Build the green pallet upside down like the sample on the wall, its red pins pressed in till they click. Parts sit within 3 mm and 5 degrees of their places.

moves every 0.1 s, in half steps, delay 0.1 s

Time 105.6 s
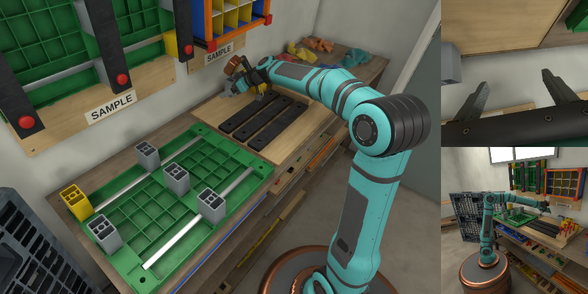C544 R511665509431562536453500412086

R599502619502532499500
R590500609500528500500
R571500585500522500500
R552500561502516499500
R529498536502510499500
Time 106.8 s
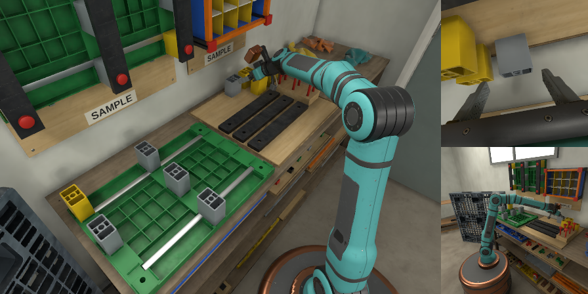C544 R533666535441562552434500425086

R496498496
hold
hold
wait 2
R493502504
R484506512
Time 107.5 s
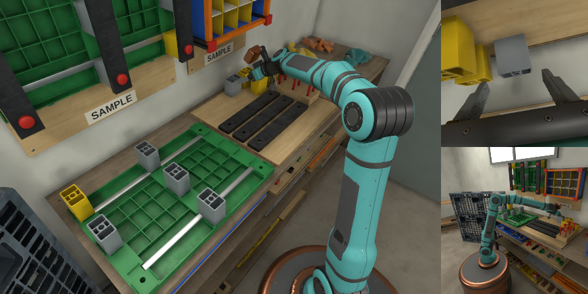C544 R533666535441562552434500425086

R472516522
R463520530
R457524536
R454526538
R454526538
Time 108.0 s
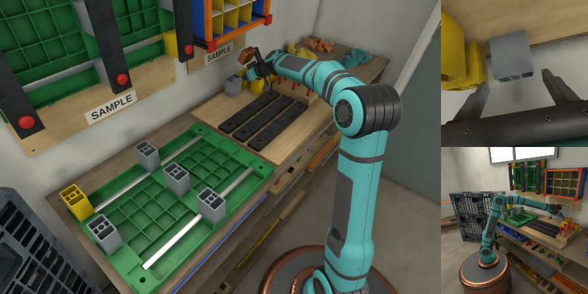C544 R526671541441563551434500425086

R454524535
R463520530
R472514522
hold
hold
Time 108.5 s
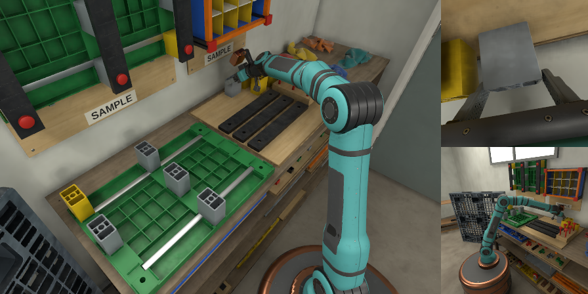C544 R517676549441562552434500425086

R499496499
R499496499501500501483
hold
hold
R500498497
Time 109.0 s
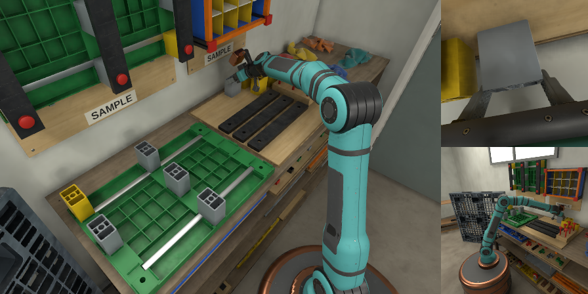C544 R517676549441562552434500425075

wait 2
R500480497500500500504
R499464493500502500500
R500456476500510500500
R499460453500520500500
R499472425501532499500
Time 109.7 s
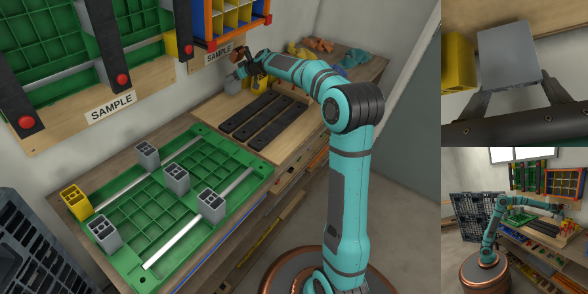C544 R517672547443562553432499427076

R498484404501542499500
R498488400501544499500
R496490412500538500500
R497488427500532500500
R499490433500530500500
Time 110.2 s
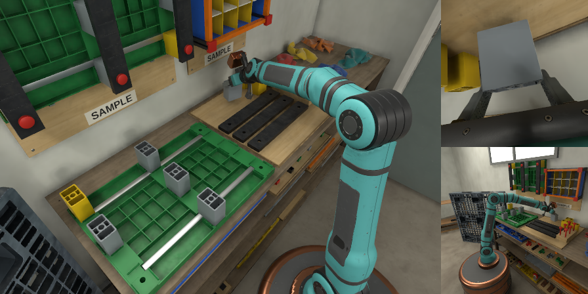C544 R516669529460562568414500449076

R499488433500530500500
R498488432500530500500
R498486431500530500500
R499486431500530500500
R499486428500532500500
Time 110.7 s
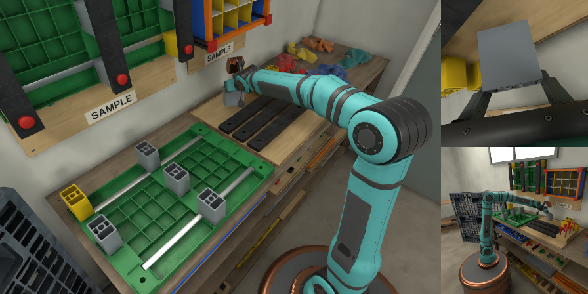C544 R516667514476562575405500469076

R500486423500534500500
R499486403500544500500
R499484380500554500500
R498482357502562500500
R498484342502568500500
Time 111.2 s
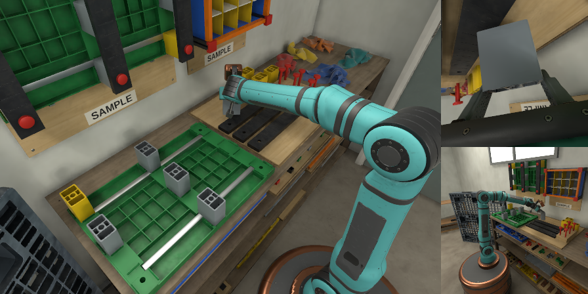C544 R515665494500562578400500500076

R497492334500572500500
R498498330498572500500
R496510339498568501500
R497518353497562499500
R498522385497550499500
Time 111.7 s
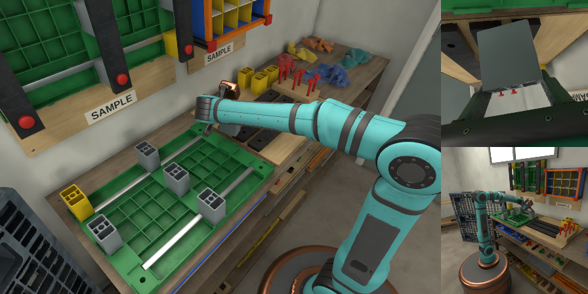C544 R515664459538561569413499549076

R499520416497536499500
R501512450497522500500
hold
hold
hold
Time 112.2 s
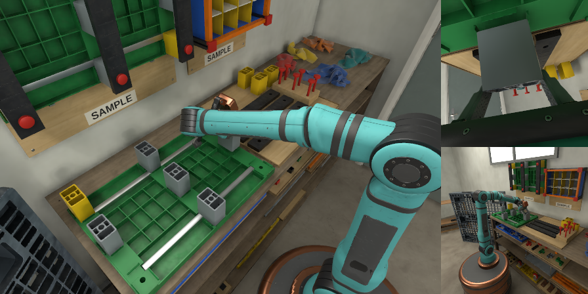C544 R514667445552562559425500566076

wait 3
R503500500
hold
hold
R503498500
hold
hold
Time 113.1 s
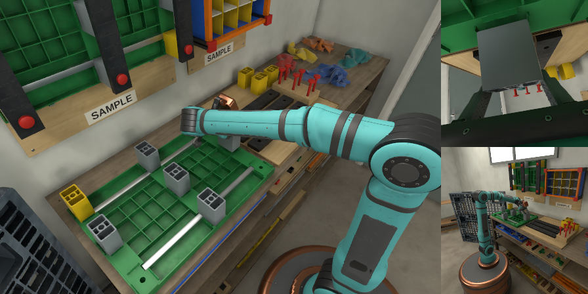C544 R514668445552562559425500566076

hold
R501500499
R500504497
R500508497
R501510499
R501512499
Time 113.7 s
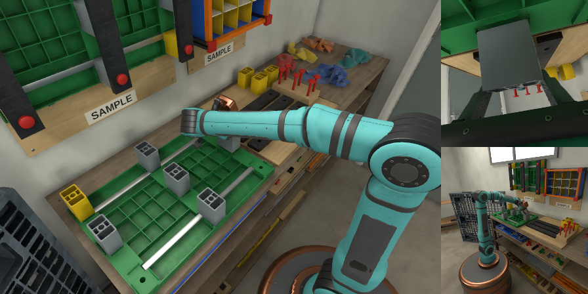C544 R514669445552562559425500566076

R501512499
R501512499
R501508499
hold
hold
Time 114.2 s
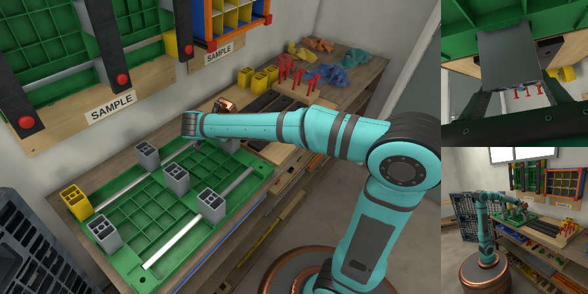C544 R514672445552562559425500566076

R501498499
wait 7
R501498499500500500510
hold
hold
hold
R501496499
R503482500
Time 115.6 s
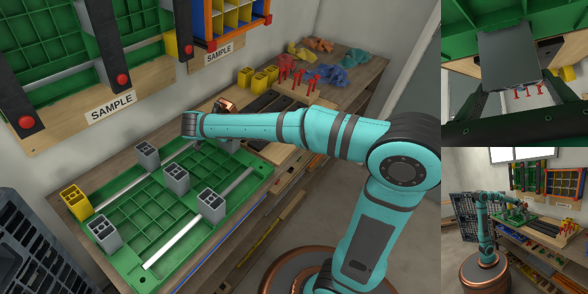C544 R514672445552562559425500566086

R503464500
R507448507
R512442519501500499474
R524450551503500497500
R536464586504498496500
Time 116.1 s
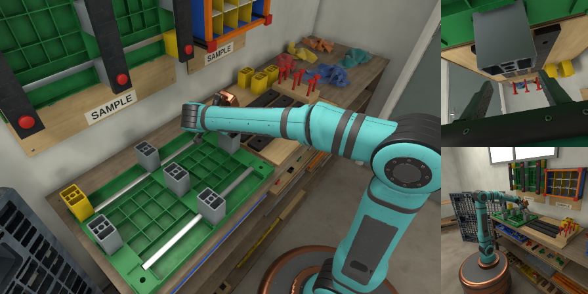C544 R515664447552562559425500566062

R548480620504498496500
R557492639506496495500
R563500650
R565504653506496495500
R565508655506496495500
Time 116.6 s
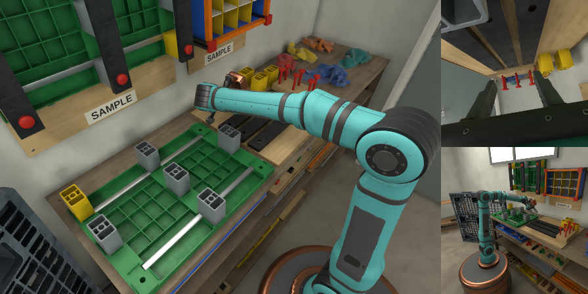C544 R526661474553559561424501565060

R565510655507496496500
R564510656506496498500
R562510654506496498500
R561510655506498495500
R560512655506498495500
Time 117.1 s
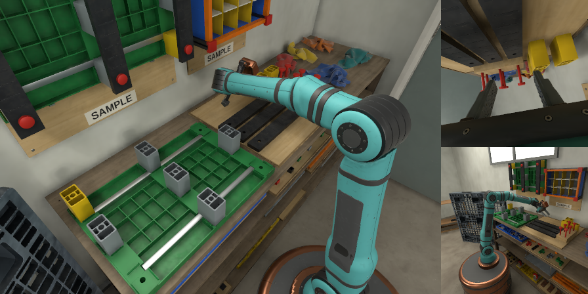C544 R540663508553555564423500563060

R559510656506500495500
R557510655507500496500
R551508647507502496500
R544506635505504496500
R531502607503506497500
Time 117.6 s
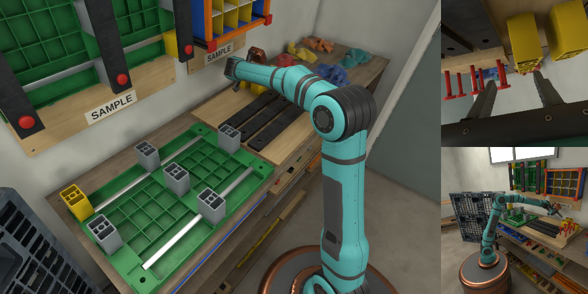C544 R552666542555551566423500564060

R520498577503506497500
R510496542
hold
hold
hold
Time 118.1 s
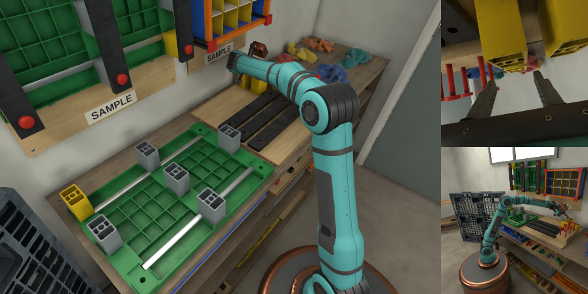C544 R555667555558550565425501566060

hold
hold
hold
R499494496
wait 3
R499508499
R499522499
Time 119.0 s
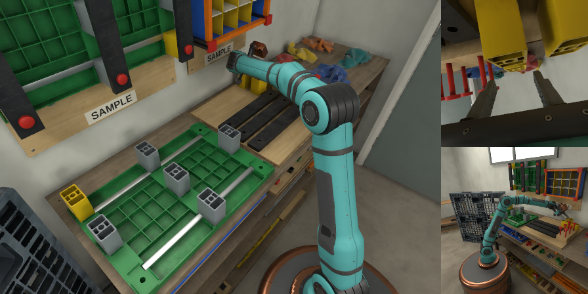C544 R555666555558550565425501566060

R499542499
R500552497
R500552497
R500540497
R500524497
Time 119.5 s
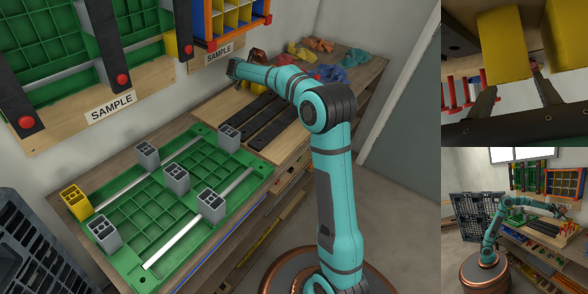C544 R555675555558550565425500566060

hold
hold
hold
R500496497500500500483
hold
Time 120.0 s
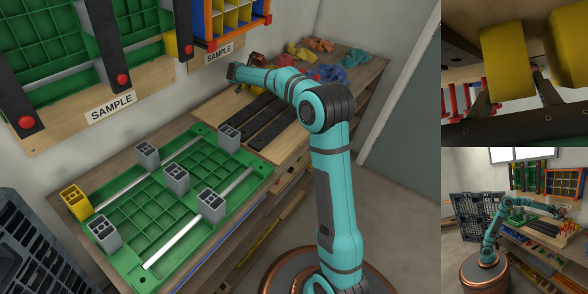C544 R555678555558550565425501566059

hold
hold
hold
R499496499501500501504
hold
hold
R500496497
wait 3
R499480496
R498464491
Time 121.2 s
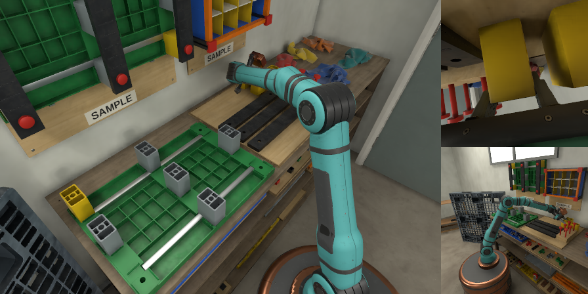C544 R555678555558550565425500566050

R489450472500496500500
R478448448500490500500
R460450415500484500500
R448450387500478500500
R440454368500474500500
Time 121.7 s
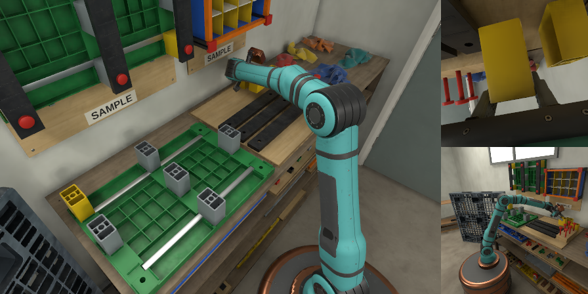C544 R550669545553550568421500561050

R437456360500472500500
R436458357500472500500
R433458356498474501500
R433458354498474501500
R433458354498472501500
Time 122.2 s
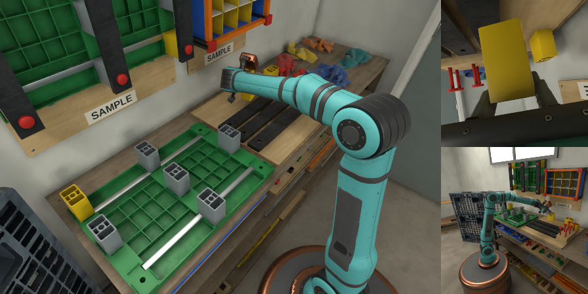C544 R537660515539549578410500544050

R435458354500472500500
R436458353500472500500
R435460353498472501500
R434464355498472501500
R434466354498472501500
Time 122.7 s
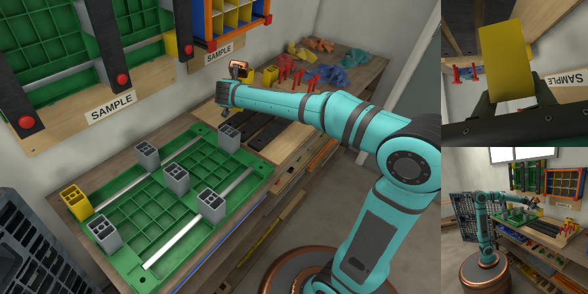C544 R522651484522549584403500525050

R433470353498472500500
R433476350498472502500
R433482350500470502500
R434486348500470500500
R434490348498470500500
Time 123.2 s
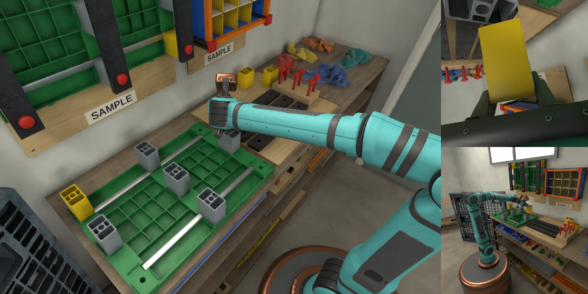C544 R508646452503549587400500504050

R433494349498472500500
R434494348498472502500
R434496347498472500500
R434496348498470500500
R432496346498470500500
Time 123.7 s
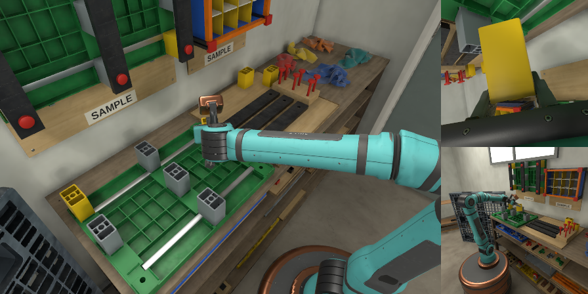C544 R493645419485550586401500483050

R432500346500472502500
R432504346500472502500
R433510348500472500500
R432518347498470499500
R431526348498470499500
